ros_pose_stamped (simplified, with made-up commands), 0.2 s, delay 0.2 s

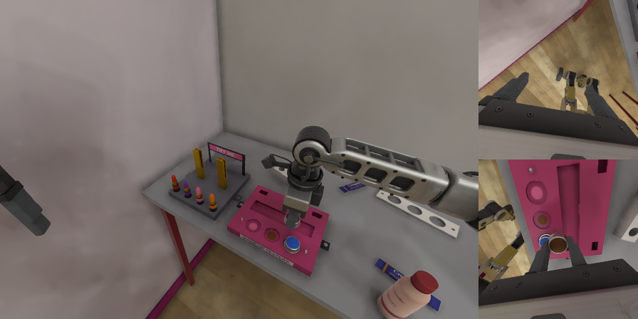R 413 -179 86, 0 0 -100, 85 -53 0, 34. L 320 310 253, 0 0 -100, 8 -100 0, 110. Base. Camera 126 -10 493, 79 -9 -60, -12 -99 0
right_pose: {position: {x: 0.4129, y: -0.1788, z: 0.0863}, orientation: {x: 0.875, y: 0.485, z: 0.000, w: 0.000}}
right_gripper: {position: 0.0340}
left_pose: {position: {x: 0.3201, y: 0.3098, z: 0.2534}, orientation: {x: -0.999, y: -0.042, z: 0.000, w: 0.001}}
left_gripper: {position: 0.1100}
base: {forward: 0.0000, left: 0.0000, turn_left: 0.000}

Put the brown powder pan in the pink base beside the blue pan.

right_pose: {position: {x: 0.4090, y: -0.1310, z: 0.0611}, orientation: {x: 0.898, y: 0.440, z: 0.001, w: -0.001}}
right_gripper: {position: 0.0301}
left_pose: {position: {x: 0.3198, y: 0.3097, z: 0.2534}, orientation: {x: -0.999, y: -0.041, z: 0.000, w: 0.000}}
base: {forward: -0.0001, left: 0.0000, turn_left: 0.000}
